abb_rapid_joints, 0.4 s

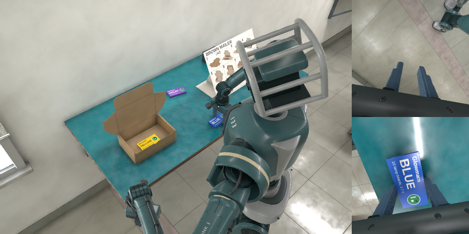R joints 83 82 -124 122 64 -57 -22, 283 -365 18, -1 0 -100, 94 -34 -1, 55. L joints 99 90 -117 130 78 -77 -34, 297 362 129, -1 1 -100, -97 -25 1, 30. Torso joints 443. Base. Camera 0 701 1128, 32 -62 -71, -89 -46 0
T_ROB_R: MoveAbsJ [82.8,81.9,-124.3,121.5,64.5,-56.8,-22.1], vmax, fine, tool0;
T_ROB_R: g_MoveTo 55.1;
T_ROB_L: MoveAbsJ [99.0,89.8,-117.1,130.1,78.5,-77.2,-33.6], vmax, fine, tool0;
T_ROB_L: g_MoveTo 30.2;
Set_torso [443.4];
Set_base [0.0,0.0,0.0];

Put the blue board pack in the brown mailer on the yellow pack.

T_ROB_R: MoveAbsJ [91.0,89.3,-114.5,130.1,74.6,-72.8,-26.6], vmax, fine, tool0;
T_ROB_R: g_MoveTo 47.2;
T_ROB_L: MoveAbsJ [99.0,89.7,-117.1,130.0,78.5,-77.2,-33.6], vmax, fine, tool0;
Set_base [0.1,0.1,0.0];
